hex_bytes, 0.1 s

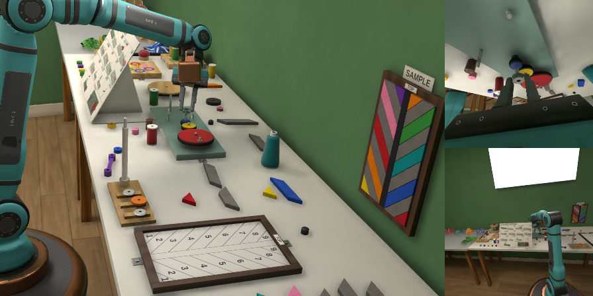R -61 600 1629, -4 85 -53, 100 0 -8, 24. Base. Camera 690, 3 41 91, 100 -8 0

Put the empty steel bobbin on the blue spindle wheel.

8127FD821800800800FFF800800800
